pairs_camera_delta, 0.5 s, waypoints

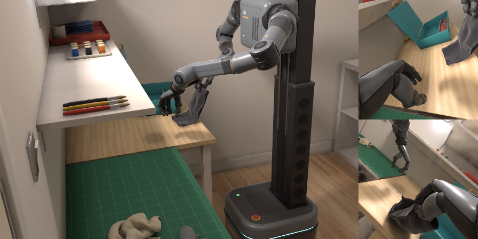R 111 -155 2047, -32 93 20, -84 -18 -51, 0, tips 18 45 120, 25 59 124, 6 58 124, -13 54 121. L -30 -30 1827, 7 92 39, 70 23 -67, 35, tips 17 -21 124, 26 -72 125, 6 -72 125, -15 -73 121. Base. Camera 1581, -6 -92 -38

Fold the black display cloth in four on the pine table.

R: position x=+6 y=+0 z=+2 rotation rx=+0.2 ry=+0.7 rz=-1.1 thumb thumb_x=+2 thumb_y=+14 thumb_z=-7 index index_x=-1 index_y=-14 index_z=-6 middle middle_x=+0 middle_y=-5 middle_z=-2 ring ring_x=+0 ring_y=+0 ring_z=+0 | L: position x=+0 y=+0 z=+0 rotation rx=+0.0 ry=+0.1 rz=-0.1 grip=-1 thumb thumb_x=+0 thumb_y=+0 thumb_z=+0 index index_x=+0 index_y=+0 index_z=+0 middle middle_x=+0 middle_y=+0 middle_z=+0 ring ring_x=+0 ring_y=+0 ring_z=+0 | base forward=+0 left=+0 turn_left=+0.0
